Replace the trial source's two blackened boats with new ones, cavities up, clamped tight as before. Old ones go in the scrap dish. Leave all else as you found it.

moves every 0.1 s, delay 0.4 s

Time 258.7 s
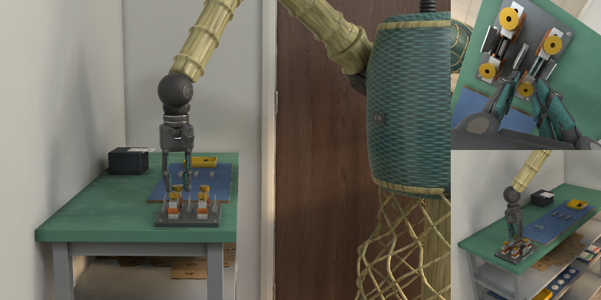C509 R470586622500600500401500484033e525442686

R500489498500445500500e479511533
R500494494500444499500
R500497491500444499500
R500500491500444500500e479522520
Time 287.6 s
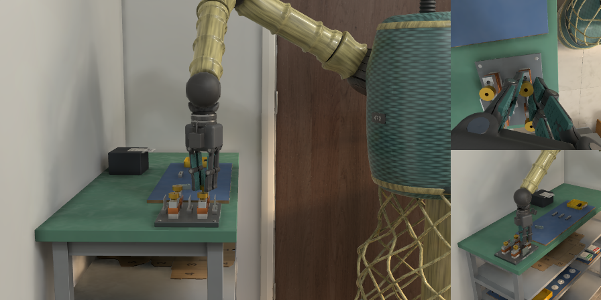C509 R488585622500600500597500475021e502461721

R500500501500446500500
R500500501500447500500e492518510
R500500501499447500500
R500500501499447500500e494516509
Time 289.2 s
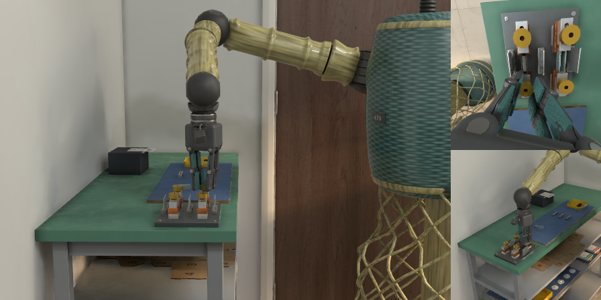C509 R488585622500600500404500526021e492488735

hold
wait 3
R500500500500501500512
hold
hold
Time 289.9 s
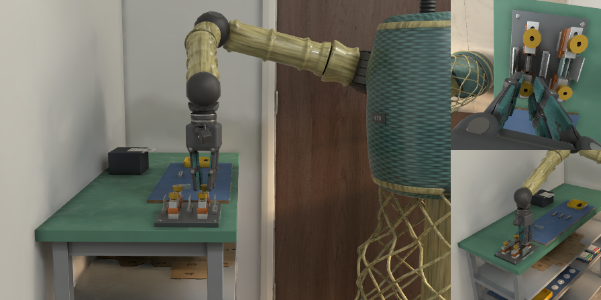C509 R488585622500600499402500522021e491488736

hold
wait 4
R501500500500510500500
R500500500501529500500e501496497
R500500500501543500500
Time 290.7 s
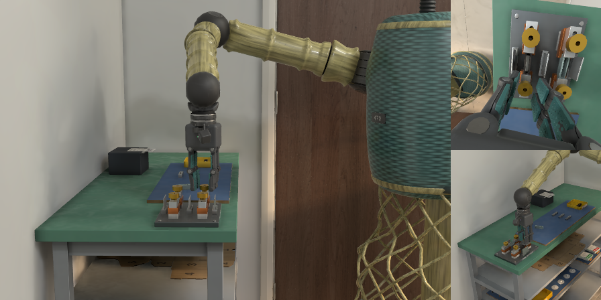C509 R487585622500600499403500523033e491488736

R500500500500550500500e503489496
R501500500500552500500
R501500500500553500500e504487495
R500500499500553500500
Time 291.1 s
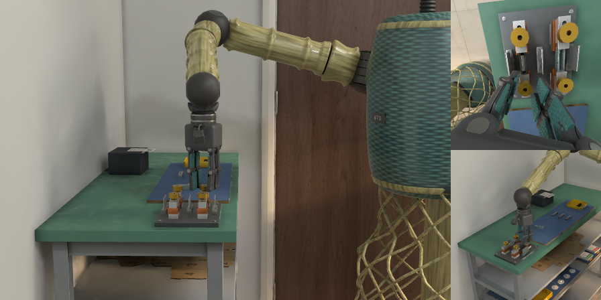C509 R487585622500600500417500556033e492486735

R500499499500554500500e505487494
R500499500501554500500
R501499500501553500500e505486493
R500499500500553500500
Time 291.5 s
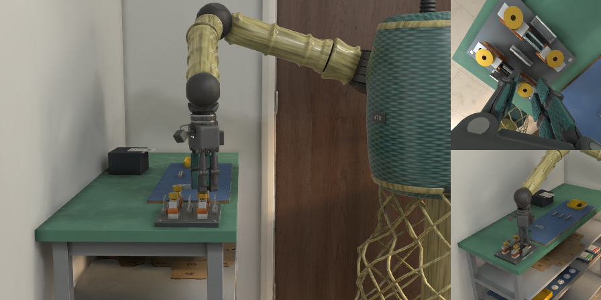C509 R487586622500600499481501598033e494480732

R500500500500553500500e507484492
R500500500501553500500e507485490
R501500500501554500500
R500499499500554500500e510480488
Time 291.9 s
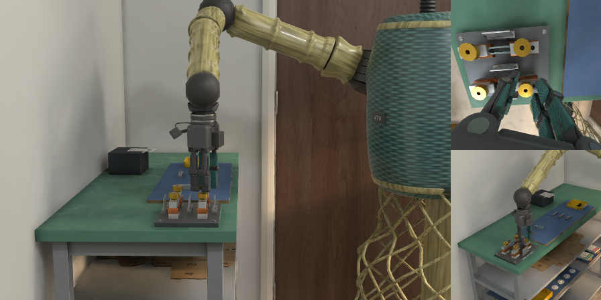C509 R487586622500600499557500582033e496474729

R501499500500555500500e510481487
R500499500501556500500
R500499500501556500500e513478483
R501500500501557500500
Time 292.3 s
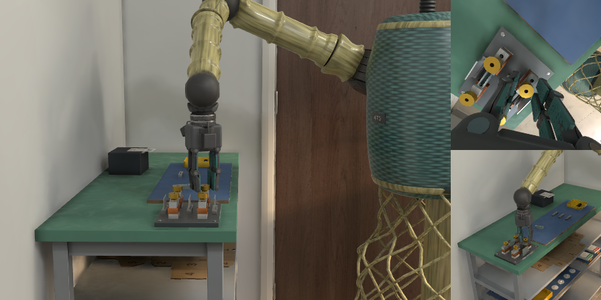C509 R487586622500600499599500517033e500466725

R500500500501558500500e516478481
R500499500500558500500
R500500500500558500500e520477477
R500499500501558500500e521477474
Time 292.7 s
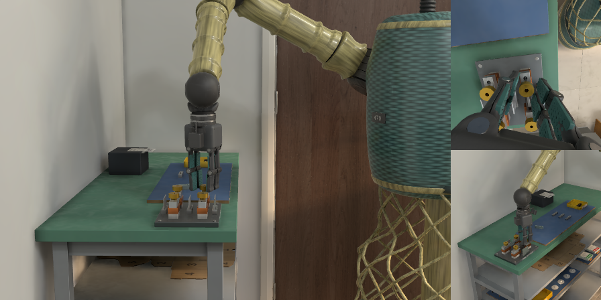C509 R487586622501600500578499438033e505457717

R501499500501559500500e523479472
R500499500501559500500
R500500500501559500500e526481469
R500499499501558501500
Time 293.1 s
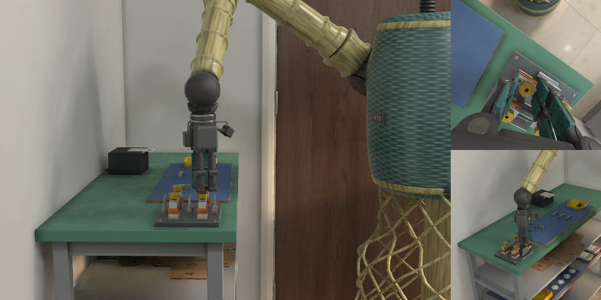C509 R487586622501600499503499400033e513447707

R501500500501558501500e527485468
R501499500500558500500
R500500500500558500500
R500500500501559500500e529492466
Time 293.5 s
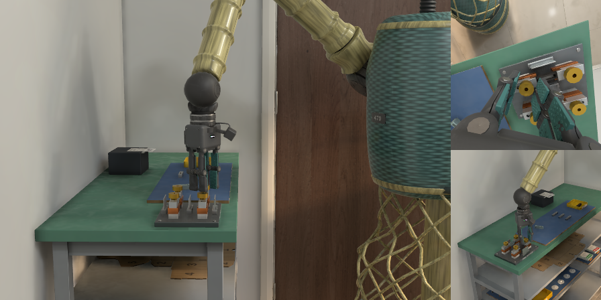C509 R487586622500600500425500433033e525439693

R501500499501557500485
R500499500500538500500
R500500501500515500500
R499500501
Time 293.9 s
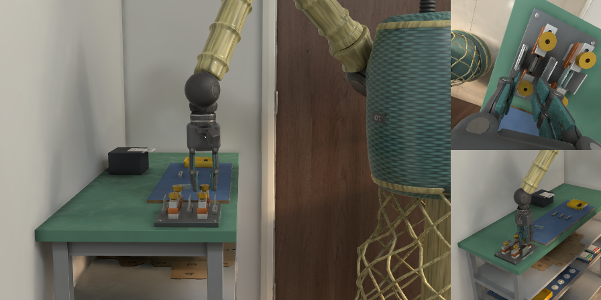C509 R487586622501600500401501515033e536435680

hold
hold
R500500501500475501500e488501514
R500500501500451501500
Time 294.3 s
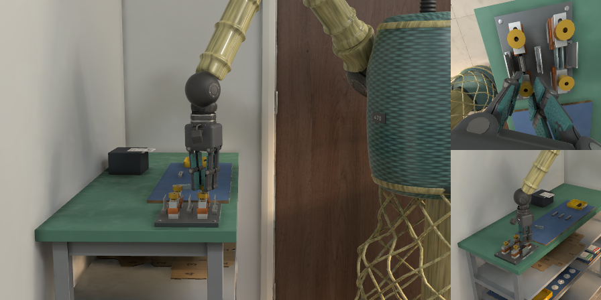C509 R487585622501600500412501548022e541434674

R500500501499442500500e470507535
R500500501499441499500
R500500501500441499500e468513537
R500500501500441499500
R500500501500441499500
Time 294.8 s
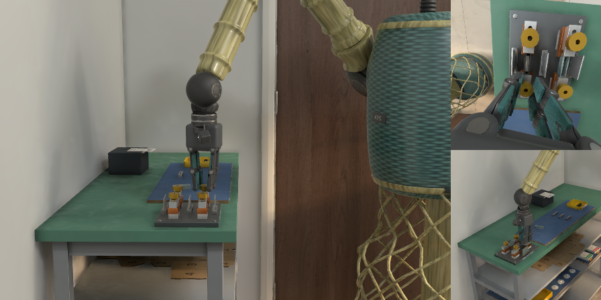C509 R488585622499600500400499504022e534435682

R500500501499441499500e470520535
R500500500499441499500e470523535
R500500501499441499500e472524533
R500500501500441500500e475524530
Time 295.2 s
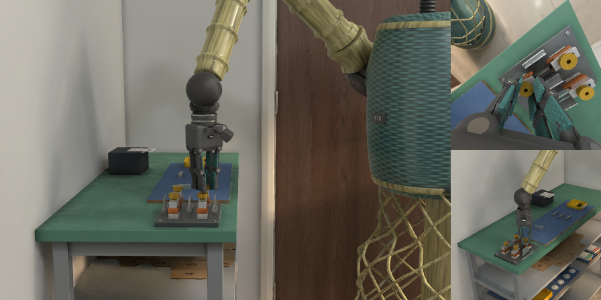C509 R487585622500600500433500426022e522440697

R500500501500442500500
R500500501499442499500e479525526
R500500501499442499500e480526525
R500500501499443500500
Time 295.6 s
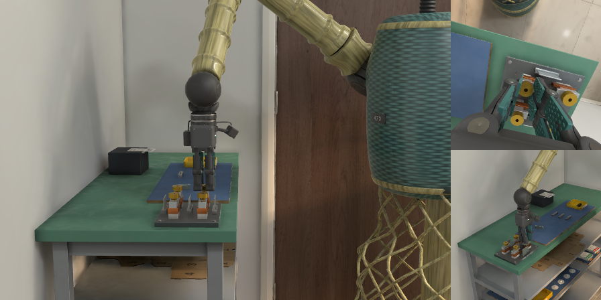C509 R487585622500600500514500401022e511450710

R500500501500443500500e485524519
R500500501500444500500
R499500501500445500500e487524516
R499500501500445500500
